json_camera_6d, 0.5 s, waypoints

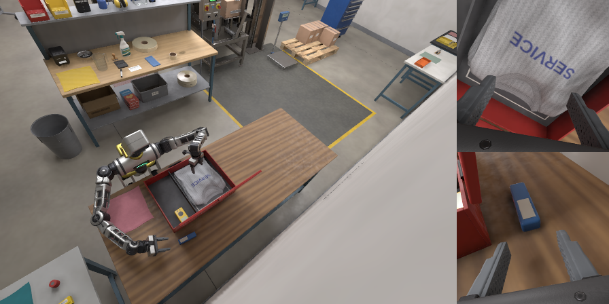R -385 580 1326, 76 16 63, 35 71 -61, 56. L -221 112 1507, -2 69 72, 50 -61 61, 85. Base. Camera 1512, 13 -59 -80
{"right": {"position": [-0.385, 0.580, 1.326], "rotation": [0.545, -0.687, -0.481, 0.352, 0.708, -0.613], "gripper": 0.056}, "left": {"position": [-0.221, 0.112, 1.507], "rotation": [-0.864, -0.378, 0.333, 0.503, -0.614, 0.608], "gripper": 0.085}, "base": [0.000, 0.000, 0.000]}

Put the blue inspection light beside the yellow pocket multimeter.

{"right": {"position": [-0.319, 0.586, 1.380], "rotation": [0.520, -0.703, -0.484, 0.409, 0.703, -0.582], "gripper": 0.056}, "left": {"position": [-0.221, 0.112, 1.507], "rotation": [-0.864, -0.378, 0.333, 0.503, -0.614, 0.608], "gripper": 0.085}, "base": [0.000, 0.000, 0.000]}
